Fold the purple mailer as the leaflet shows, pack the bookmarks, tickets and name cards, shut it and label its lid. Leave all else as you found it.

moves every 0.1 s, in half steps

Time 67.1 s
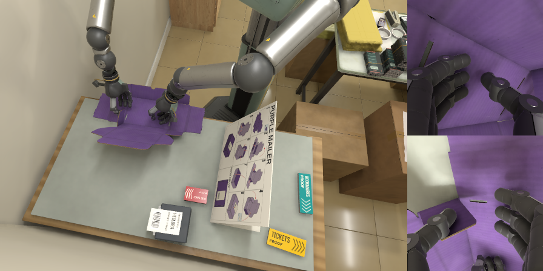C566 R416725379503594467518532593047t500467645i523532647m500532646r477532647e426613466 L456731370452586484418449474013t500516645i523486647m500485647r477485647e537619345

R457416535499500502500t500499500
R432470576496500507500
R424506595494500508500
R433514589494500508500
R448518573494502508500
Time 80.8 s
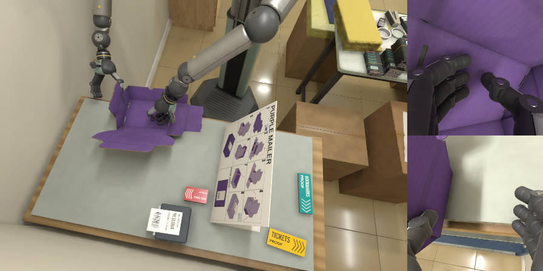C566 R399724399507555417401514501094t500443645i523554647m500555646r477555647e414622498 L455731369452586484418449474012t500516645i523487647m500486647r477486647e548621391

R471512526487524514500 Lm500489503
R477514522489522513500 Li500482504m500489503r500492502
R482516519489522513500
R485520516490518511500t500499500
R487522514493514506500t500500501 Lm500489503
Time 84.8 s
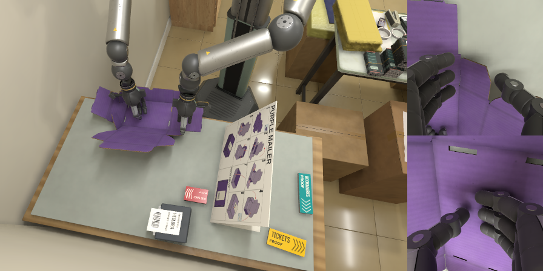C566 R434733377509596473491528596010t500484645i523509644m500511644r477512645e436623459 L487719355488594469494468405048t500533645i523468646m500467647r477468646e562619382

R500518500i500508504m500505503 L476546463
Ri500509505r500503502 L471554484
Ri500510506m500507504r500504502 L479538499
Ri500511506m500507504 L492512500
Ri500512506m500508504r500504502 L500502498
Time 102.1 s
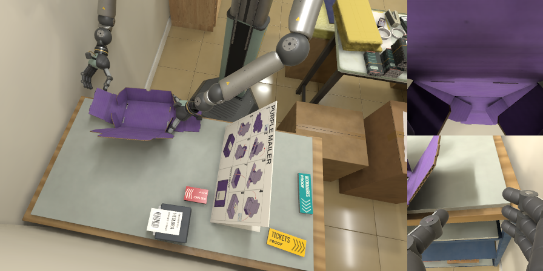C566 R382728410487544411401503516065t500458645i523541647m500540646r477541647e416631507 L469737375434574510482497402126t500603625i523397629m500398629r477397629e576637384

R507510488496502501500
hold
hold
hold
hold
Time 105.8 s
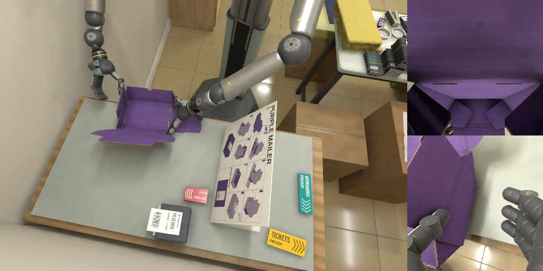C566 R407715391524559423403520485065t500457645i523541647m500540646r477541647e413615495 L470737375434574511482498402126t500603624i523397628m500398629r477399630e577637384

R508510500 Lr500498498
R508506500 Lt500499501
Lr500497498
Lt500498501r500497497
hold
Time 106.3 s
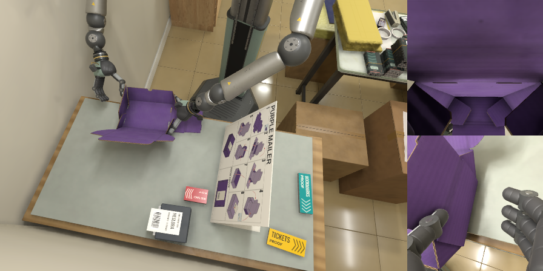C566 R407717391524559423403520485066t500457645i523541647m500540646r477541647e413616494 L470737375434574510482497402126t500604624i523397629m500398629r477398629e577637384

hold
L502496501t500498502i500502501m500502501r500501500
L502494501t500495505i500507504m500506503r500505503
L504492499500502502500t500491508i500510506m500510505r500508505
L504492499t500488511i500511507m500511507r500510507
R502498500 L504492501t500494505i500511507m500511507r500499499
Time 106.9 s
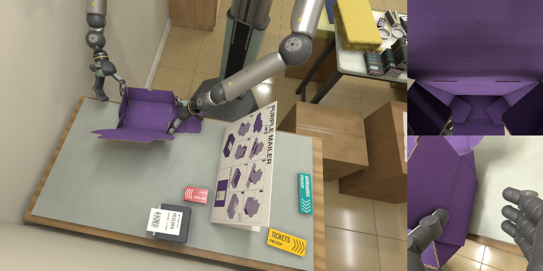C566 R408717391524559423403520485065t500457645i523541647m500540646r477541647e413616494 L470736375433574511481497402126t500599628i523406634m500407634r477405633e578636383

L505490503500502502500t500501499i500499499m500511508r500498499
R502498501 L504490501t500503497m500511507
R500498502 L506492501t500499500i500501501r500499500
R498496500 L506492501498502500500t500492506i500507504m500500499r500504502
R500496500 L506492501499502502500t500487509i500510506m500501499r500507504
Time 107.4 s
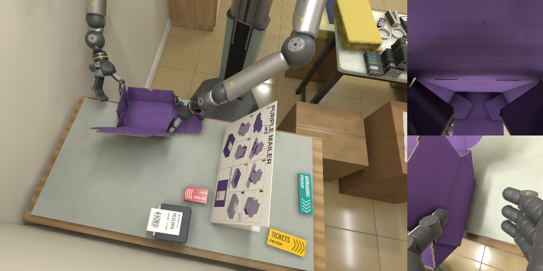C566 R407717391524559423403520485066t500457645i523541647m500540646r477541647e413616494 L471735375433573511480497402126t500598629i523409636m500420643r477403632e579635383

R500496500 L504492501t500485510i500510505m500503500r500508505
R500498500 L504494501
R500498502 L504494501500502500500i500507504m500503502r500506504
hold
R502498501 Lt500488507i500510506m500506504r500509505
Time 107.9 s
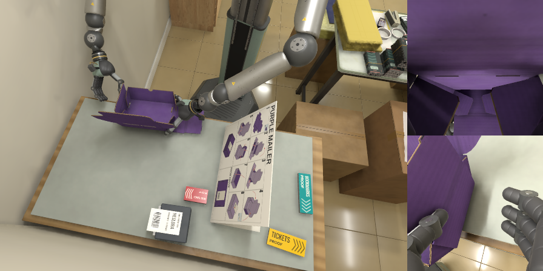C566 R406717391524559423403520485066t500457645i523541647m500540646r477541647e413616494 L472733374432572512479497402126t500590635i523415639m500422643r477409636e580635382

hold
Rt500498499 Lm500506503r500508504
Li500509505m500506503
Lt500489506m500506502
Lm500507502
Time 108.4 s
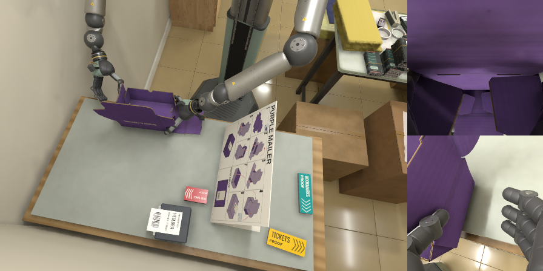C566 R406717391524559423403520485065t500458644i523541647m500540646r477541647e414616494 L472734375432572512479497402126t500588636i523418642m500425645r477414638e580635382

Lm500507503
Rt500497501
Rt500496501 Lt500489506i500508504m500508503
hold
hold
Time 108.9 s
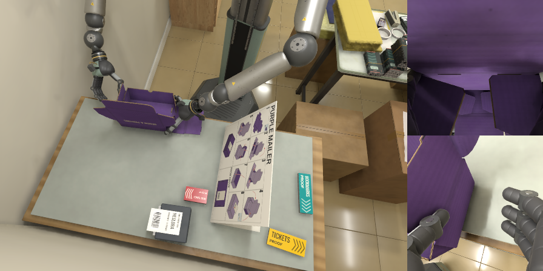C566 R406717391524559423403520485064t500458645i523541647m500540646r477541647e414616494 L472734375432572513479497402126t500588637i523419642m500426646r477415639e580635382

hold
R494502508500508502500t500495501 Lm500509503
R481504513502514501500
R471504515504516501500 Li500507503m500510503r500503502
R466500514504518499500t500499500
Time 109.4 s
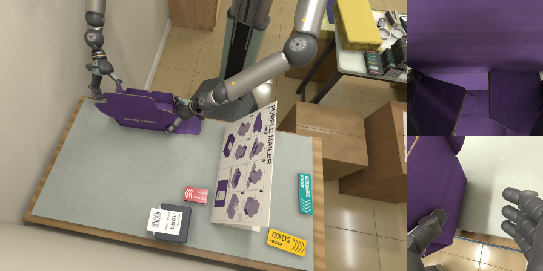C566 R401718393517560422402520493068t500455646i523541647m500540646r477541647e413616496 L471733375432572513479497402126t500587638i523420643m500428647r477416640e580635382

R464498513505518497500t500502499 Lm500511504
R464496513509516496500
R473482507513514493500t500503499e497478495
R484468504514512490500e494466493
R508462500510508491500e494462493
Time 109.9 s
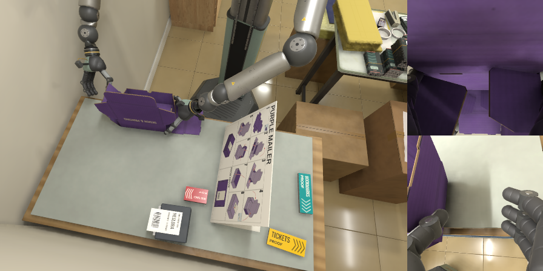C566 R393715395510566426404526510065t500457645i523541647m500540646r477541647e411611497 L471734375432572512479497402126t500587638i523421644m500428647r477417640e580635382

R530468497509504494500e496470499
R544478493507500494500e499482494 Le492496500
R548486492505498495500t500499501e501492494
R549492490503496497500e502500491
R549496488503494497500e504502491
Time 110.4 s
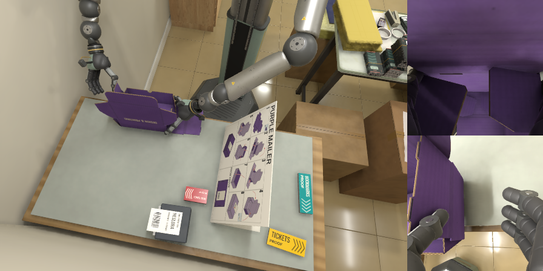C566 R403710394513570430405530512065t500457645i523541647m500540646r477541647e410606498 L472734374432572512479497402126t500587638i523421644m500429647r477417640e580634382

R552498487503492497500
R550498488502492500500
R533496494
Rt500496500
R506498501t500494500
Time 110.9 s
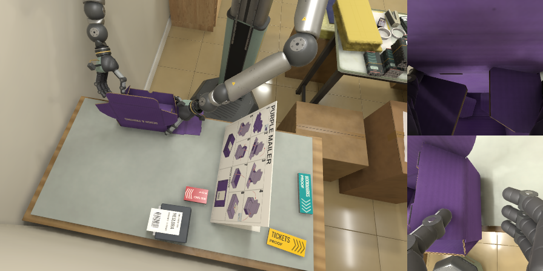C566 R412710391517571431405531508061t500461645i523541647m500540646r477541647e411605496 L472734374432572512479497402126t500587637i523421644m500429648r477417640e580634382

Rt500493500
Rt500492500
R508502500t500494500i500499500m500499500r500499500
R519512493496498507500
R530522487493496514500t500498500i500498500m500498500r500498500
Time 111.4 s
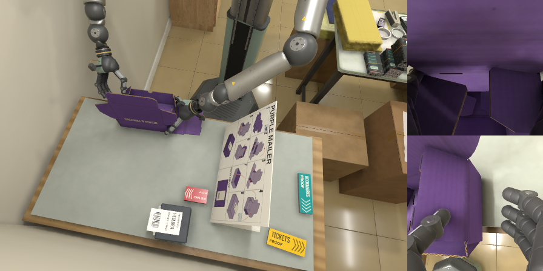C566 R413711390516570431405529507063t500460645i523540647m500540646r477540647e411606495 L472734374432573512479497402126t500587637i523421644m500429648r477417640e580634382

R534528488503504512500t500502500i500499500m500499500r500499500
R534530489512514507500t500507500i500497500m500497500r500497500
R534534489518516506500t500512499i500495500m500494500r500494500
R529538491518514508500t500511498i500493499m500493499r500493499
R519536493517508510500t500514497i500491499m500491499r500491499
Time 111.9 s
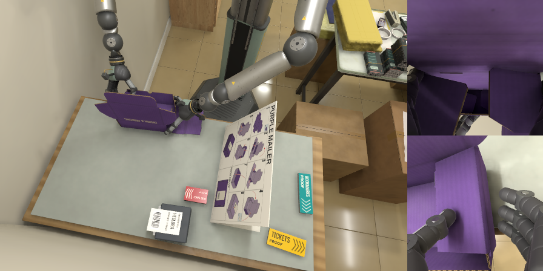C566 R420718387507576436404522516051t500467644i523537647m500536646r477536647e414608487 L472734374432573512479496402126t500587637i523422644m500429648r477417641e580634382

R510534498513502511500t500511498i500492499m500492499r500492499
R502532501511500512500t500511499i500492499m500492499r500492499
R499534502511500510500t500508500
R498538500511500510500t500509499r500492499
R498540500509498512500t500510499i500496500m500494499r500491499
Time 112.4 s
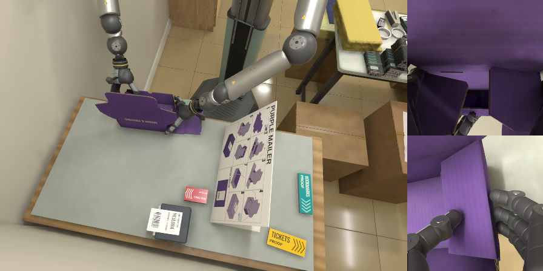C566 R422720386502581441403515518037t500475641i523526645m500529646r477532646e416608481 L472734375432573512479497402126t500587637i523422644m500430648r477418641e579634382

R498540500509498512500t500509500i500497500
R498540500509500512500i500498500
Rt500508501
Rt500507501m500494500r500492499
hold
Rt500506501m500495500
R498540500t500504501i500499500r500493499 Lt500488506i500503501m500510503r500501500
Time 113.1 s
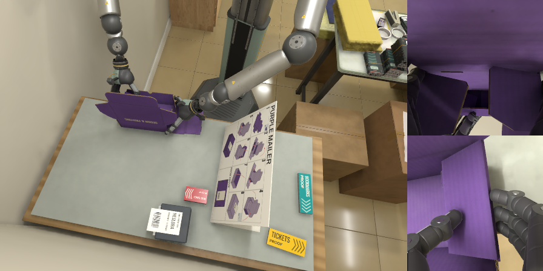C566 R422720385501582443402512516037t500475641i523526646m500529646r477532646e417607480 L472734375432573512479497402126t500587638i523422644m500430648r477418641e579635382

R500532500t500502502i500501500m500497499r500494499
R500524500503500505500t500501502r500495499 Lt500491505m500508502
R502516500503500503500t500500503i500502501m500498500 Lt500497502i500501501m500503501r500500501
R504510499501502504500t500499503r500496500 Lt500501500i500500501m500500501r500499500
R504508499m500498500 Lt500501499i500499500m500499500
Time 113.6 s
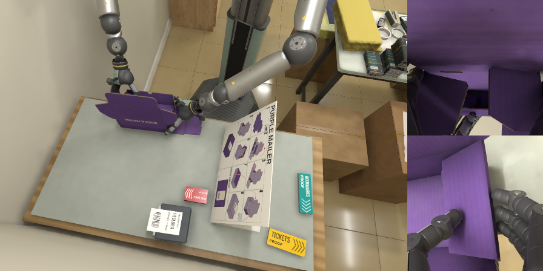C566 R422720385501582443402513516038t500475643i523528647m500530647r477533647e416607481 L472734374432573512479497402126t500589637i523421644m500428648r477416640e580634382

Rt500498502i500501500m500498500r500496500 Lt500501499i500500499r500499499
Ri500501500m500499500 Lt500501499i500500499m500499499
Rt500497502r500497500 L500494500499500504500t500503498i500497498m500497498r500497497
Ri500501500 L505482495500500518500t500507494i500491494m500490494r500492495
Rt500497501i500501500m500499500 L510470491502500533500t500512489i500485490m500486490r500487492
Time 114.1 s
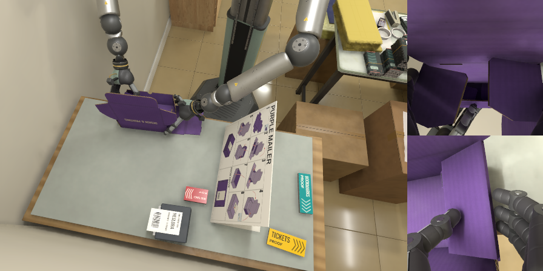C566 R422720385501582443402512517040t500473644i523529647m500531647r477533647e416606481 L471731374426566513479495402126t500593633i523416640m500422644r477411637e582635382

Rt500497501 L504474491502498534500t500512488i500483489m500474481r500486491
Ri500501500 L493486498502498526500t500508493i500484490m500476484r500489494
L492494500501500514500m500484490r500494496
Lm500493496r500497498
hold
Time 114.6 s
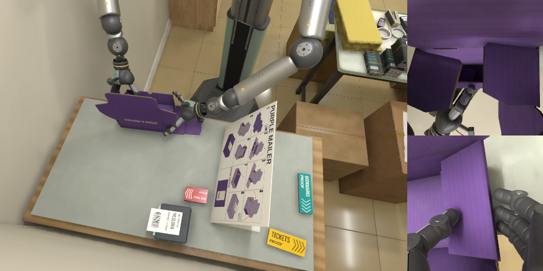C566 R422720385500582443402512517042t500471644i523530647m500531647r477533647e417606480 L470728373416553513480494402126t500603625i523398629m500397628r477398629e587640384

hold
Rr500497499 L503500503t500498502i500502501m500503502r500502501
Rt500500501 L502500508t500495505i500506504m500507504r500506504
L502500508t500491508i500510506m500510506r500509506
Rt500501500 L501500506t500489509i500511507m500511507r500511507
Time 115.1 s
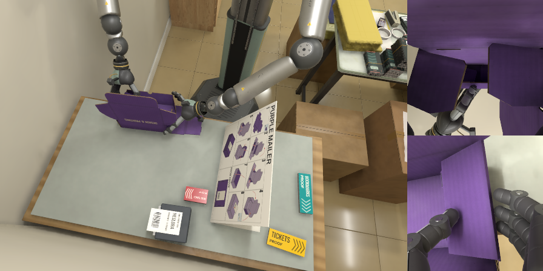C566 R422720385500582443402512517042t500471645i523530647m500531647r477533647e417606480 L470728374416553513480494402126t500598630i523405633m500405633r477405633e588640384

R503504503 Lt500488510i500512508m500511508r500512508
R503502503 Lt500488509i500511507m500511507r500510506
L502498500t500488508i500510506m500510506r500502501
L501498498t500499500i500506504m500508504
L501498498i500504503m500505503
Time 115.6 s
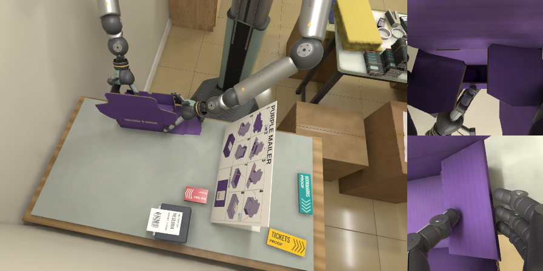C566 R423720385500582443402511517042t500471644i523530647m500531647r477533647e417606480 L470728374416553513480493402126t500588637i523418642m500417641r477409636e588640384

L501498498i500504503m500499500
L503498495t500496503i500501500m500501500r500503502
L503498495t500489506i500503501m500505502r500507504
Ri500499500 Lt500483509i500506502m500509504r500510506
Rt500502500m500498500r500496500 Lt500484508i500507502m500510504r500512506
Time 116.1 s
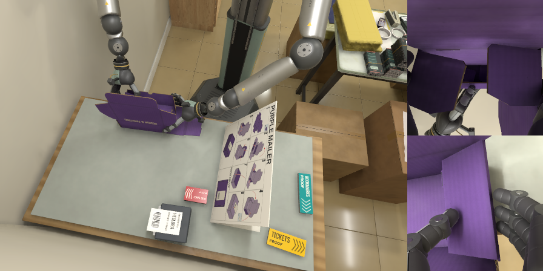C566 R423720385500582443402511517043t500471644i523530647m500531647r477533647e417606480 L470728373416553513480493402126t500585639i523424645m500417641r477410636e588640384

L500498500i500506502m500511505
Lt500485507i500505502m500514506r500515508
Rt500501500 Lt500487506i500505503m500514506r500506504
Lr500506503
Rt500499500i500501500r500497500 L498502507500500500500t500488505i500504502m500513505r500506503
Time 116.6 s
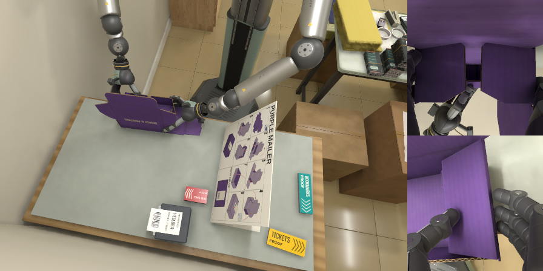C566 R423720385499583444402511517042t500471644i523529647m500531647r477533647e417606480 L471728372416553513481493402126t500579642i523429647m500422644r477421643e588640384

Rm500499500 L498502507t500487505i500505502m500514506r500507503
Lt500488505
Lt500491504i500502501m500511505r500505503
Lt500494503i500499500m500508504r500503502
R502504501t500502500i500499500m500498499r500496499 Lt500497502i500497499m500506503r500502501
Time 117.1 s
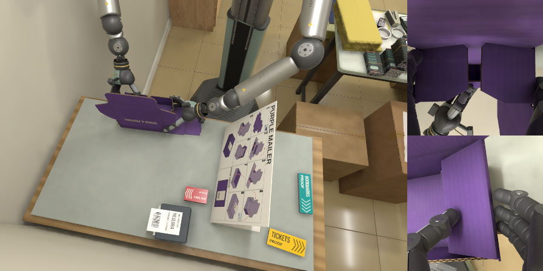C566 R423720385499583444402511517043t500471644i523530647m500531647r477533647e417606480 L471728372416553513481493402126t500580642i523430648m500421645r477421644e588640384

R500516500503500503500t500509498i500496499m500494499r500493499 Lt500498501i500496499m500505502r500501501
R496530499506500507500t500517495i500491498m500490498r500488498 Lt500498501r500501500
R490532494508498508500t500524492i500488497m500487497r500485497 Lt500498501i500497499m500504502r500499500
R488526493508496508500t500520493i500490498m500487497r500486497 Lt500498501m500504501r500499499
R492516492506496507500t500517494i500488498m500486497r500485497 Lt500498501i500499499
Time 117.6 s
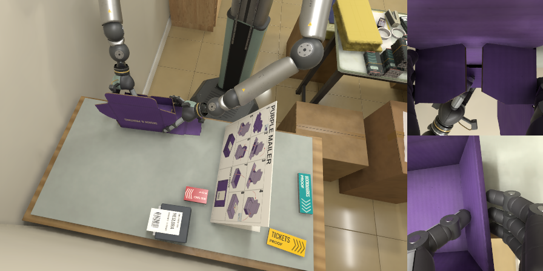C566 R420727384495586449401503515015t500488640i523520644m500520644r477522645e420609475 L470728373416553513481493402126t500582641i523426647m500421644r477420643e588640384

R496508493503496505500i500488498m500487497r500486497 Lt500498501r500499499
R501504494503496503500t500509498i500489498m500488498r500488498 Lm500504502
R503504495503498503500t500510497i500490498m500489498r500489498 Lt500496502i500501500m500505502r500501500
R504504493502498501500r500490498 Lt500493503i500502501m500506503r500503501
R502506493t500512495i500490497m500490497r500490497 Li500503501m500507503r500503502
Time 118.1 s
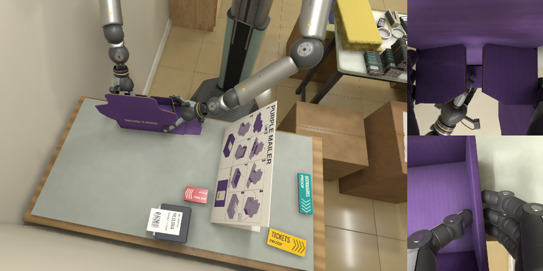C566 R419727383493587451401499513008t500490641i523514644m500515645r477516645e422609472 L471728373416553512481493402126t500582641i523427647m500422644r477421643e588640384

R501506494500498498500m500489497r500489497 Lt500492504i500503501r500503502
R499506494500496498500t500513495 Lt500490504i500504501m500510504r500504502
R494506493499496496500 Li500503501r500505502
R494506493 Lt500491504
R495506497501500494500 Lt500494503i500500501m500508503r500504502
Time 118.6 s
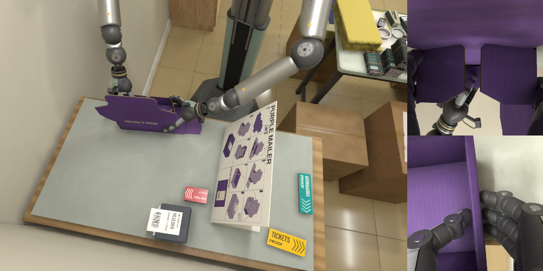C566 R418727382496587450401502511006t500490641i523513644m500514645r477515645e422610472 L471728373416553512482493402126t500580642i523431648m500423645r477422644e588640384

R496504499500500492500 Lt500496503i500498500m500506503r500503502
R498504499500500490500t500515494i500491498m500490497r500489497 Lt500496502m500504502r500502501
R498504499498500490500 Lt500497502i500498499r500501501
R498502500498500490500 Li500497499m500503501r500501500
R500502500500500490500 Lr500500499
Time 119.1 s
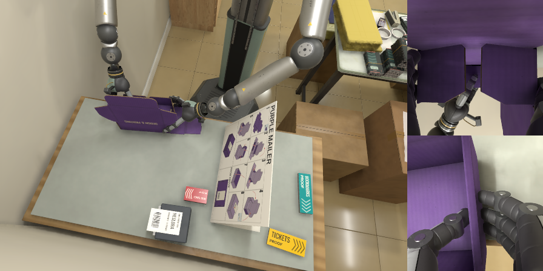C566 R417727382504586450401510510006t500489643i523511645m500513645r477515645e421611473 L471728373416553512482493402126t500583641i523428647m500423645r477422644e588640384

Lt500497502i500498499m500502501r500499500
R500504500499502496500 Lr500499499
Lt500497501r500498499
Rt500517492i500494497m500491497r500489496
Li500499500
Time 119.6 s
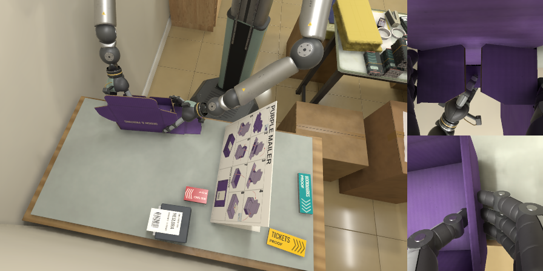C566 R417727382505586449401512510006t500489643i523511645m500513645r477515645e421611474 L470728373416553512482493402126t500582641i523426647m500423645r477420643e588640384

hold
R500502500500500498500
R500500500498496492500 Lt500497502i500501500
R498498500499492486500 Lt500496502m500503501r500501501
R498498500497494488500
hold
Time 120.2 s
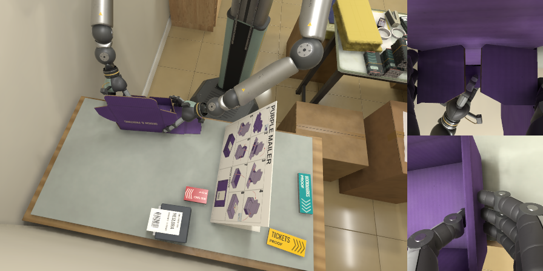C566 R417727382513585449402519506007t500488643i523511644m500513645r477515645e421612474 L470728373416553512481493402126t500582641i523427647m500423645r477420643e588640384

R502498501500500498500 Lt500497502
hold
hold
hold
R506504499500500518500 Lt500497501i500499500r500499499
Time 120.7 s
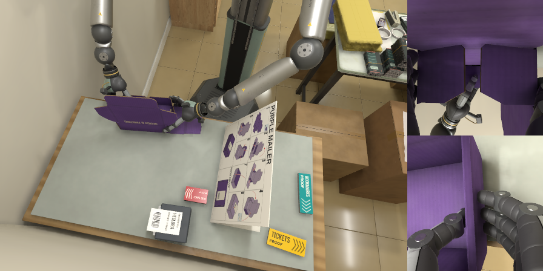C566 R417727382512585449402517505006t500489643i523511644m500513645r477515645e421612474 L470728373416553512481493402126t500582641i523427647m500423645r477420643e588640384

R508510498501500537500 Lm500502501
R508514498503500536500 Lt500498501
R506518499503500528500
R504522501502500524500t500514493i500490497 Lt500497502i500501500m500502501
R504526501503500522500t500516491i500491497r500492497 Lt500496502
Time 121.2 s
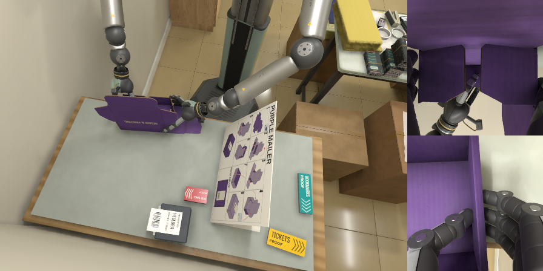C566 R417727381487585450401488506004t500491641i523514645m500513645r477512644e423609470 L471728373416553513481493402126t500583641i523426647m500424646r477420643e587640384

R504528501505500519500 Lm500501500
R504530501504500517500 Lt500497502
Rt500513494m500491497 Li500499500
Lt500497502
hold
hold
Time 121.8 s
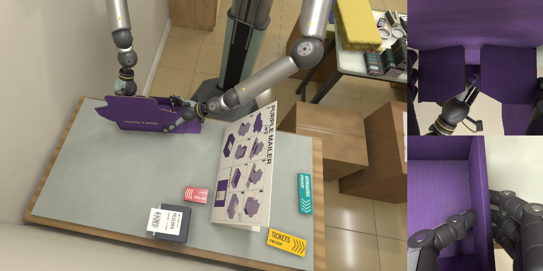C566 R418728381478584451403478506003t500494639i523517645m500514645r477512644e426610466 L471728373416553512481493402126t500583641i523425646m500424645r477420643e587640384

R501522504t500506498i500494499m500495499r500496499 Lt500497501
R501520504502496500500t500499500i500499500m500499500r500499500
R501516504i500501500m500501500r500501500
R501504504501498498500 Lt500497502i500501500m500502501
R500472502501500489500t500499500i500500499 Lt500495503i500502501m500504502r500502501
R498446500499500480500t500499500m500500499r500500499 Lm500505502
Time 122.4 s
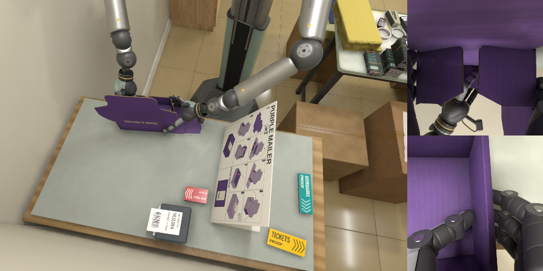C566 R418729381480585451402479504007t500492639i523520646m500517646r477515645e425608467 L470728373416553513481494402126t500581642i523426647m500423645r477420643e588640384

R498424499498498474500t500498500i500501499m500501499r500501499 Li500502501m500504502
R499418494499498471500t500498500m500501499 Li500501500m500502501
R501430485502500473500i500501500 Lt500497501
R504454476506500474500t500491504i500501501m500501501r500502501 Li500499500m500499500
R518474454512500466500t500491504i500498501m500498501r500502501 Lt500498501
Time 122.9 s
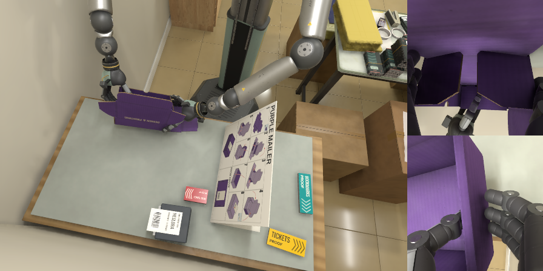C566 R418711378503588452400506505016t500486641i523520645m500519645r477524646e420599473 L470727373416553512481493402126t500581642i523428647m500426647r477419643e588640384

R530486439513500462500m500501501r500501500 Li500499500r500501501
R530494455510500473500i500497500m500501500r500498499
Ri500496501r500497499
Rm500497499r500498499
Rt500510497i500496499m500490498r500490498
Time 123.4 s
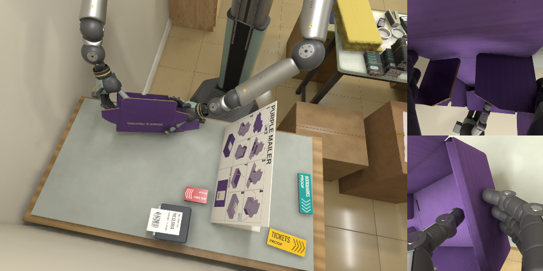C566 R420709370518589458403523506032t500478645i523518647m500528648r477539648e426603465 L471728372416553511483494402126t500584640i523426647m500425647r477420643e589640384

Rt500521491i500490495m500483495r500482496
Rt500527487i500486493m500479493r500478495 Li500500499m500499499
R509502496t500518491i500489495m500481494r500480496 Lt500501499i500493496m500493496r500494497
R501502498500500500500t500511495i500493498m500484496r500483497 L496500507t500513491i500482490m500481489r500484491
R499506506501504496500t500509497i500495500m500486497r500485498 L500500508t500519484i500476485m500474483r500479486
